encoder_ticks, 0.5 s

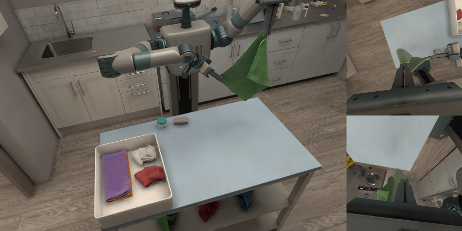R joints 109 36 -90 120 -58 48 -15, 459 47 1137, -10 71 -70, -99 -10 4, 3. L joints 149 29 -117 78 137 -107 35, 531 223 1369, 0 0 -100, -14 -99 0, 4. Torso joints 665. Base. Camera 1363 -393 1761, -74 15 -66, 26 96 -7
3289,2461,1023,3415,1387,2594,1874,3,3749,2378,714,2931,3610,829,2451,4,665,0,0,2048

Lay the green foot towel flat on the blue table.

3377,2463,996,3397,1414,2706,1897,0,3777,2404,642,2998,3648,874,2684,6,665,0,0,2048
